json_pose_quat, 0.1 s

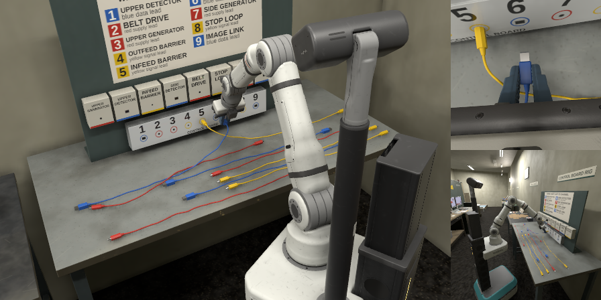R 599 -332 87, 43 -25 -87, -51 -86 0, 15. Base. Camera -336 871 936, 52 -66 -54, -81 -59 -6
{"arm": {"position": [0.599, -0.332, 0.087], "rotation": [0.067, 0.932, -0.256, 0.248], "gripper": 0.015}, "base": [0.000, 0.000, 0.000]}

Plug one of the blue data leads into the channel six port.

{"arm": {"position": [0.615, -0.340, 0.078], "rotation": [0.059, 0.939, -0.227, 0.250], "gripper": 0.000}}
